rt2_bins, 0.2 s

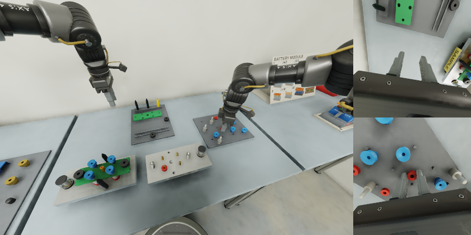R 558 -235 887, 0 0 -100, -97 26 0, 21. L 570 300 1043, 0 0 -100, -96 -29 0, 36. Base. Head 1 43. Camera 133 1 1352, 73 1 -68, 2 -100 0

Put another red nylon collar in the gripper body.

0 127 129 144 128 128 128 254 128 128 128 128 128 128 172 128 128 128 128 128
